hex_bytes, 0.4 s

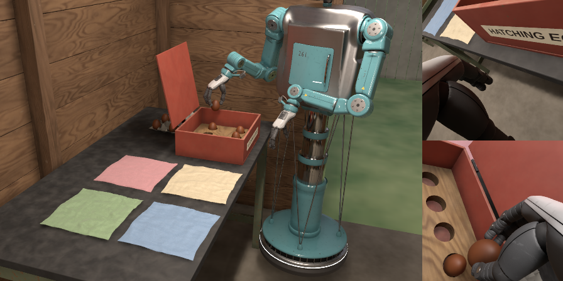R 31 647 1974, 0 100 1, -95 0 -32, 37, tips 15 20 124, 21 71 126, 4 72 125. L 316 755 1774, 7 99 7, 67 -10 73, 96, tips 15 12 123, 21 -106 124, 4 -106 125. Base. Camera 1618, 1 39 92, 100 -1 0

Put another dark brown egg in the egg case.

9EB9A892D7F67F7937C46800800800800800800800800800800800800800800800000800800800800800800800800800800800800
